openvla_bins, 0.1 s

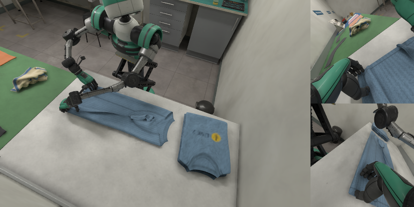R -470 -126 1082, -5 58 81, 91 36 -20, 46, tips 15 16 124, 21 76 125, 4 77 125, -13 78 121, -28 80 109. L -544 37 957, -11 56 82, 94 32 -9, 45, tips 15 -17 124, 21 -77 125, 4 -76 125, -13 -78 122, -28 -80 109. Base. Camera 856, 7 -58 -81

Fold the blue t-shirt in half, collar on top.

128 128 128 128 128 128 121 128 128 128 128 128 128 128 128 128 128 128 128 128 128 128 128 129 129 128 128 128 120 128 128 129 128 128 128 128 128 128 128 128 128 128 128 128 128 128 128
